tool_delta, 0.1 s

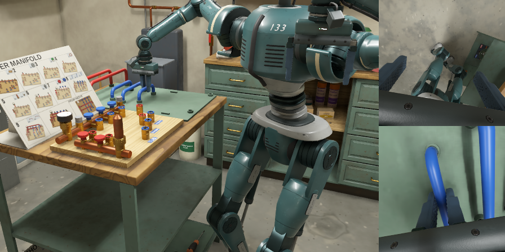R -198 484 1599, 0 100 1, -92 0 39, 15. L 282 213 794, 0 100 -1, -95 0 32, 110. Base. Camera 1399, 0 39 92, 100 0 0

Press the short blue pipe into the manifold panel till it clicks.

R500500500500500500492 B500500500
